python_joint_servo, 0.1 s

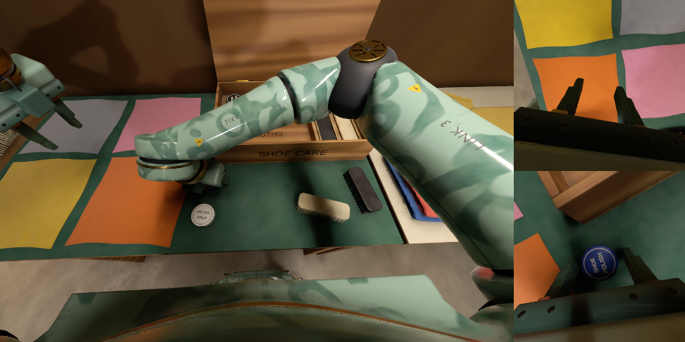R joints 106 -12 -104 96 -139 105 -88, 422 108 788, 29 -9 -95, -26 -96 1, 72. L joints 147 70 -121 120 -125 118 -104, 460 377 941, 7 21 -98, 94 -35 -1, 50. Torso joints 185. Base. Head -3 60. Camera 205 -3 1199, 50 -2 -87, -5 -100 0
right.servo_j([1.855, -0.207, -1.812, 1.673, -2.423, 1.826, -1.529])
right.gripper.move(0.072)
left.servo_j([2.570, 1.214, -2.120, 2.100, -2.188, 2.061, -1.814])
left.gripper.move(0.050)
torso.move(0.185)
base.move(0.000, 0.000, 0.000)
head.move(-0.046, 1.049)

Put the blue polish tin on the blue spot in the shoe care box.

right.servo_j([1.839, -0.209, -1.826, 1.668, -2.434, 1.812, -1.519])
head.move(-0.046, 1.047)
